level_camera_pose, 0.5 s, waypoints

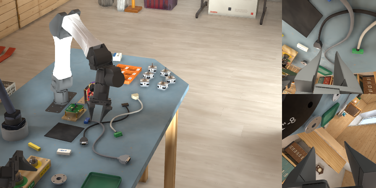R -314 832 1049, 87 32 36, -12 -58 81, 75. L -172 876 1490, -15 91 -39, 97 21 13, 34. Camera 943, 0 46 89, 100 0 0
R422708512587532536488442581075 L457719623485591461597521513034

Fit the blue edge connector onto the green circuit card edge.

L452717632486596475576527560046
